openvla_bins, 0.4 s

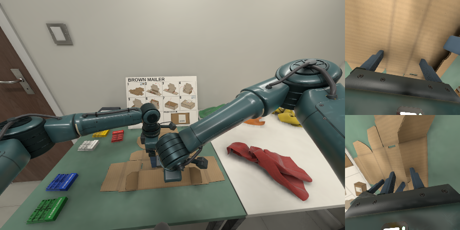R -5 189 427, -2 54 84, 8 84 -53, 39. L -79 172 510, 0 85 52, 9 52 -85, 98. Base. Camera 428, 0 -85 -52

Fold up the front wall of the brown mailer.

131 127 86 126 128 128 93 128 119 123 128 128 128 232 128 128 128
